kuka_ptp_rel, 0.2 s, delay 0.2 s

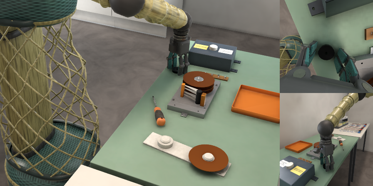R joints 84 10 64 93 -98 -64 -153, 646 145 839, 0 0 -100, 86 -51 0, 64. Torso joints 811. Camera 1088 -1362 1701, -32 78 -54, 92 40 3

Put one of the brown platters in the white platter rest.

PTP_REL {A1 -0.52, A2 3.07, A3 2.42, A4 0.97, A5 2.67, A6 1.97, A7 4.15}
GRIP(54.4)
